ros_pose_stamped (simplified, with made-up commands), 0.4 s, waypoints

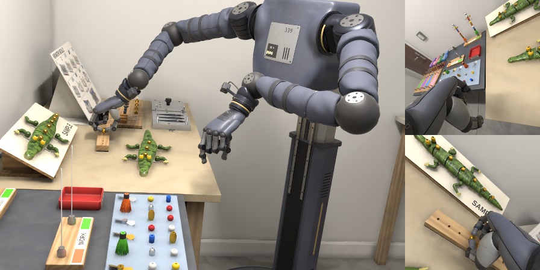R 509 -410 30, 3 -2 -100, 89 -45 4, 2, tips 18 34 106, 18 58 108, 7 44 64, -10 41 57, -21 40 52. L 420 99 103, 0 0 -100, -100 0 0, 34, tips 15 -13 124, 15 -80 125, 6 -43 74, -10 -41 66, -21 -39 60. Base. Camera 1177 1020 527, -58 -76 -29, -81 59 9
right_pose: {position: {x: 0.5090, y: -0.4096, z: 0.0305}, orientation: {x: 0.851, y: 0.525, z: 0.009, w: 0.016}}
right_gripper: {position: 0.0018}
right_thumb: {thumb_x: 0.0180, thumb_y: 0.0340, thumb_z: 0.1059}
right_index: {index_x: 0.0184, index_y: 0.0576, index_z: 0.1077}
right_middle: {middle_x: 0.0067, middle_y: 0.0440, middle_z: 0.0642}
right_ring: {ring_x: -0.0099, ring_y: 0.0414, ring_z: 0.0575}
right_little: {little_x: -0.0215, little_y: 0.0400, little_z: 0.0525}
left_pose: {position: {x: 0.4204, y: 0.0995, z: 0.1031}, orientation: {x: 0.708, y: -0.706, z: -0.001, w: 0.001}}
left_gripper: {position: 0.0340}
left_thumb: {thumb_x: 0.0153, thumb_y: -0.0127, thumb_z: 0.1242}
left_index: {index_x: 0.0151, index_y: -0.0802, index_z: 0.1255}
left_middle: {middle_x: 0.0063, middle_y: -0.0432, middle_z: 0.0739}
left_ring: {ring_x: -0.0098, ring_y: -0.0406, ring_z: 0.0662}
left_little: {little_x: -0.0211, little_y: -0.0391, little_z: 0.0595}
base: {forward: 0.0000, left: 0.0000, turn_left: 0.000}

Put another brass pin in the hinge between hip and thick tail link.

right_pose: {position: {x: 0.4767, y: -0.3860, z: 0.0505}, orientation: {x: 0.855, y: 0.519, z: 0.008, w: 0.015}}
right_gripper: {position: 0.0004}
right_thumb: {thumb_x: 0.0183, thumb_y: 0.0387, thumb_z: 0.1033}
right_index: {index_x: 0.0196, index_y: 0.0513, index_z: 0.1042}
right_middle: {middle_x: 0.0067, middle_y: 0.0450, middle_z: 0.0628}
right_ring: {ring_x: -0.0099, ring_y: 0.0415, ring_z: 0.0572}
right_little: {little_x: -0.0216, little_y: 0.0413, little_z: 0.0512}
left_pose: {position: {x: 0.4202, y: 0.0996, z: 0.1032}, orientation: {x: 0.706, y: -0.708, z: 0.000, w: 0.000}}
left_gripper: {position: 0.0346}
left_thumb: {thumb_x: 0.0150, thumb_y: -0.0125, thumb_z: 0.1241}
left_index: {index_x: 0.0147, index_y: -0.0804, index_z: 0.1254}
left_middle: {middle_x: 0.0063, middle_y: -0.0437, middle_z: 0.0734}
left_ring: {ring_x: -0.0099, ring_y: -0.0406, ring_z: 0.0657}
left_little: {little_x: -0.0213, little_y: -0.0395, little_z: 0.0581}
base: {forward: 0.0000, left: 0.0000, turn_left: 0.001}
